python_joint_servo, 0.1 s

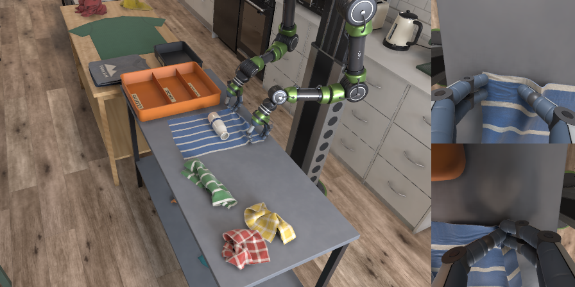R joints -25 -21 111 -19 -54 -150, 371 -117 15, 0 0 -100, -100 -2 0, 0, tips 0 -5 141, 12 5 144, -12 6 144. L joints -20 -22 113 -16 -53 -154, 372 142 18, 0 0 -100, 100 1 0, 41, tips 0 29 146, 12 -29 147, -12 -29 147. Torso joints 737. Base. Camera 1146 1202 1083, -35 -67 -65, -91 42 5
right.servo_j([-0.437, -0.367, 1.940, -0.330, -0.948, -2.614])
right.gripper.move(0.000)
right.move_thumb(0.000, -0.005, 0.141)
right.move_index(0.012, 0.005, 0.144)
right.move_middle(-0.012, 0.006, 0.144)
left.servo_j([-0.345, -0.391, 1.965, -0.288, -0.926, -2.685])
left.gripper.move(0.041)
left.move_thumb(0.000, 0.029, 0.146)
left.move_index(0.012, -0.029, 0.147)
left.move_middle(-0.012, -0.029, 0.147)
torso.move(0.737)
base.move(0.000, 0.000, 0.000)

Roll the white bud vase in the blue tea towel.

right.servo_j([-0.437, -0.366, 1.939, -0.330, -0.948, -2.614])
right.move_thumb(0.000, 0.011, 0.132)
right.move_index(0.012, -0.008, 0.138)
right.move_middle(-0.012, -0.007, 0.138)
left.servo_j([-0.346, -0.392, 1.961, -0.289, -0.922, -2.682])
left.gripper.move(0.040)
left.move_thumb(0.000, 0.027, 0.146)
left.move_index(0.012, -0.030, 0.147)
left.move_middle(-0.012, -0.030, 0.148)
